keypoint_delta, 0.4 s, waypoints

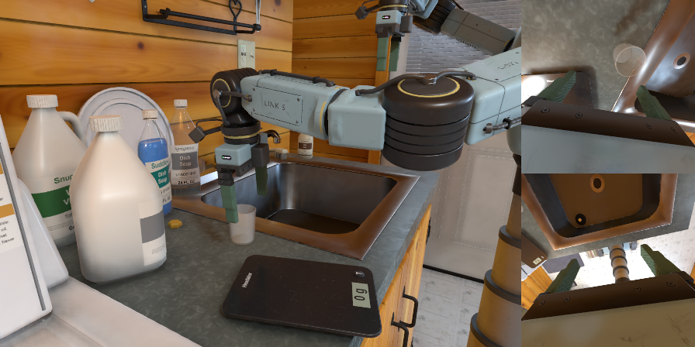R 318 -19 917, 0 100 0, 54 0 84, 110. L -23 233 623, 8 99 8, 44 -11 89, 110. Camera 337, 0 27 96, 100 0 0

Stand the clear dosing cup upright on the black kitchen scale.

R500500500 L496485565495515471470486484
